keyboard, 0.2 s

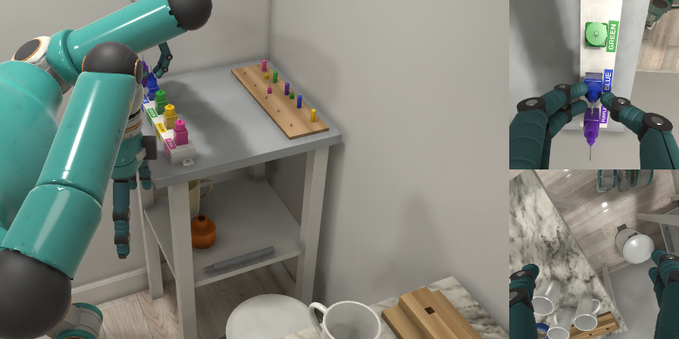R -170 606 692, 0 100 0, 0 0 100, 126, tips 0 -75 146, 12 74 147, -12 74 147. L -243 739 1374, 1 100 0, -91 1 -41, 14, tips 0 16 145, 12 -15 146, -12 -15 146. Base. Camera 847, 1 60 80, 100 -2 0

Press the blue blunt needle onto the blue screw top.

L> d1 r5 s2
